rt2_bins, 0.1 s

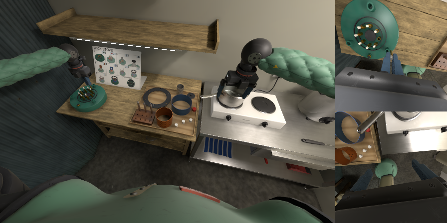R 586 -258 1125, 0 0 -100, 0 -100 0, 110. L 740 593 1002, 0 -1 -100, -14 -99 1, 7. Base. Camera 136 9 1557, 60 5 -80, 9 -100 0

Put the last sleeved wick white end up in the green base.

0 128 128 128 128 128 128 0 131 139 117 128 127 128 255 128 128 128
